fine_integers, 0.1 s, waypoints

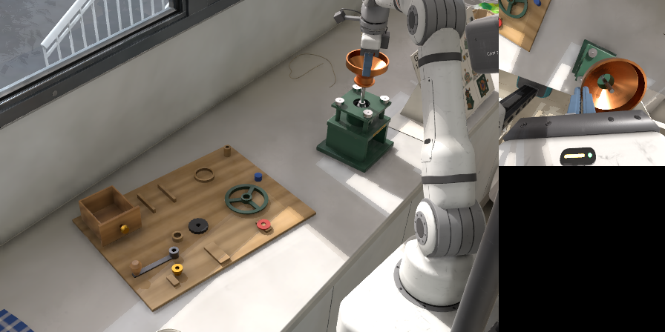R 530 -387 307, -1 0 -100, 54 -84 0, 3. Base. Camera -281 953 1233, 52 -57 -64, -73 -69 2
52975,-38687,30705,-30136,-8813,152,342,0,0,0

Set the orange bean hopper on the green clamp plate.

52888,-38633,25232,-30225,-8630,95,0,43,-1,0
